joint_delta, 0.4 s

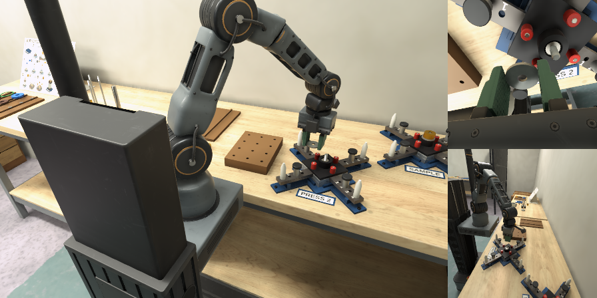R joints 39 18 114 1 48 -33, 376 -254 979, 0 1 -100, -12 -99 -1, 36. Torso joints 515. Base. Camera -430 -374 1465, 74 40 -54, 45 -89 -5

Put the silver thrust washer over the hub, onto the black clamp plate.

R543550441498509410494 B500500500
